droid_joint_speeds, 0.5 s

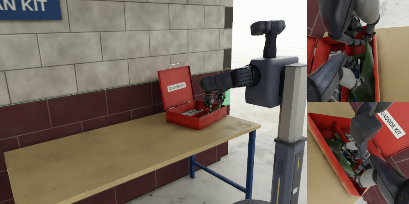R joints 70 52 -83 98 70 -49 12, 569 -196 143, -4 -3 -100, 80 60 -5, 0, tips 17 40 123, 17 56 124, 7 45 63, -10 43 56, -22 42 51. L joints 75 -6 -95 46 79 -61 10, 590 -97 91, -24 25 -94, -66 67 34, 17, tips 15 -24 124, 15 -69 125, 7 -44 75, -10 -40 66, -22 -39 60. Torso joints 782. Base. Camera -775 1375 697, 80 -54 -25, -56 -82 -4

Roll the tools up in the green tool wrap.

[0.00, 0.00, 0.00, 0.00, 0.00, 0.01, 0.00, 1.00, 0.000, 0.000, 0.000, 0.000, 0.000, 0.000, 0.000, 0.000, 0.000, 0.000, 0.000, 0.000, 0.000, 0.000, 0.000, -0.07, 0.07, 0.04, 0.13, -0.12, -0.01, 0.08, 0.82, 0.000, 0.000, 0.000, 0.000, 0.000, 0.000, 0.000, 0.000, 0.000, 0.000, 0.000, 0.000, 0.000, 0.000, 0.000, 0.003, 0.000, 0.000, 0.000]
